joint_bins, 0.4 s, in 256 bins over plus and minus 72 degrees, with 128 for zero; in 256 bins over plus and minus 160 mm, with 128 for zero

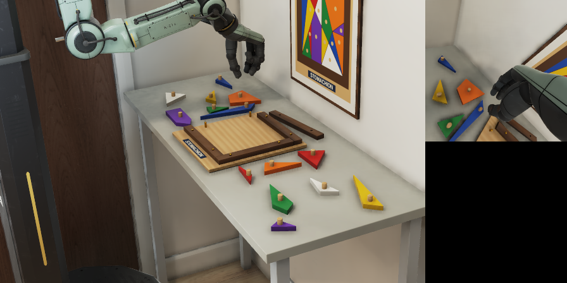R joints 14 -1 106 17 -70 -24, 555 -42 129, 0 3 -100, 98 17 1, 22, tips 20 35 148, 31 76 150, 8 77 150, -13 48 79. Torso joints 803. Base. Camera -394 -1739 834, 40 81 -43, 88 -47 -6

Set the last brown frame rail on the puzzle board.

139 136 113 132 132 117 92 128 120 128 128 135 128 128 136 128 128 128 128 128 128 128 128
